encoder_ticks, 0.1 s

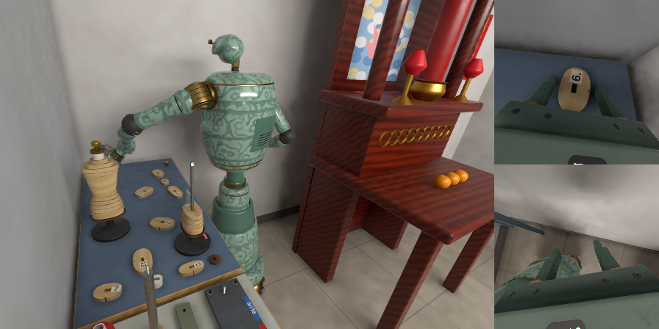R joints -41 6 6 113 24 -45 6, 207 -300 733, 49 0 -87, 0 -100 0, 62. L joints 62 40 -99 62 45 -71 134, 557 469 819, 39 59 -70, 83 -56 0, 73. Torso joints 405. Base. Camera -744 1014 1485, 50 -76 -42, -81 -58 8
1583,2119,2119,3334,2321,1532,2122,62,2753,2507,920,2750,2565,1244,3576,73,405,0,0,2048

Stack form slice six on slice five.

1583,2119,2119,3333,2321,1532,2122,62,2753,2507,920,2748,2564,1248,3574,73,405,0,0,2048
